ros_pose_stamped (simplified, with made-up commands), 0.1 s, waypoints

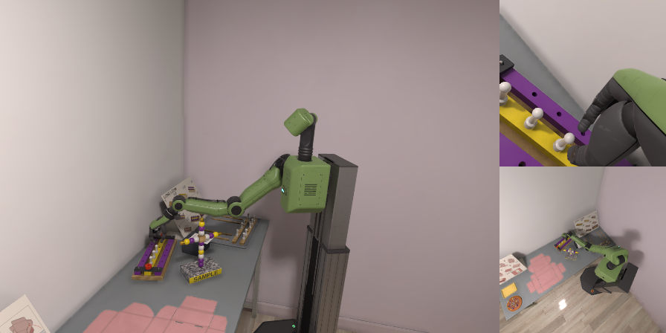R 717 -166 105, -1 0 -100, 100 -2 -1, 10, tips 15 29 124, 15 65 125, 6 43 74, -10 41 66. Base. Camera 566 1262 895, -20 -94 -26, -98 19 6
pose: {position: {x: 0.7172, y: -0.1659, z: 0.1052}, orientation: {x: -0.714, y: -0.700, z: 0.004, w: 0.000}}
gripper: {position: 0.0098}
thumb: {thumb_x: 0.0150, thumb_y: 0.0292, thumb_z: 0.1244}
index: {index_x: 0.0152, index_y: 0.0645, index_z: 0.1251}
middle: {middle_x: 0.0063, middle_y: 0.0433, middle_z: 0.0738}
ring: {ring_x: -0.0099, ring_y: 0.0405, ring_z: 0.0656}
base: {forward: 0.0000, left: 0.0000, turn_left: 0.000}

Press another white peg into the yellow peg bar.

pose: {position: {x: 0.7004, y: -0.1731, z: 0.1127}, orientation: {x: -0.715, y: -0.700, z: 0.000, w: 0.003}}
gripper: {position: 0.0109}
thumb: {thumb_x: 0.0143, thumb_y: 0.0284, thumb_z: 0.1244}
middle: {middle_x: 0.0064, middle_y: 0.0438, middle_z: 0.0733}
ring: {ring_x: -0.0099, ring_y: 0.0405, ring_z: 0.0657}
base: {forward: 0.0000, left: 0.0000, turn_left: 0.001}
